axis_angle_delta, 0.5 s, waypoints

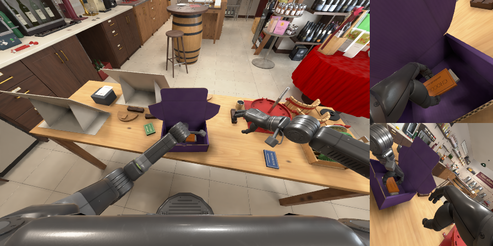R 418 -258 1001, 28 20 -94, 77 53 34, 51, tips 15 14 124, 24 80 126, 6 80 125, -10 40 66, -21 39 60. L 462 1 835, 0 0 -100, -100 5 0, 51, tips 15 -13 124, 23 -79 125, 7 -79 125, -10 -42 56, -22 -42 51. Base. Head 0 52. Camera 67 -3 1463, 62 0 -78, 0 -100 0

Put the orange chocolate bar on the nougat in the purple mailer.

right position: 0.0 0.0 0.0; rotation: 0.45 -0.52 0.73 0.1; gripper: 5.2; thumb: 0.0 -0.1 0.0; index: 0.0 0.0 0.0; middle: 0.0 0.0 0.0; ring: 0.0 0.0 0.0; little: 0.0 0.0 0.0
left position: 0.0 0.0 -0.3; gripper: 3.6; thumb: 0.0 -1.1 -0.1; index: -0.1 0.6 0.0; middle: 0.0 0.5 -0.1; ring: 0.0 0.1 0.1; little: 0.0 0.0 0.0
base: 0.0 0.0 0.0
head: 0.6 -0.7
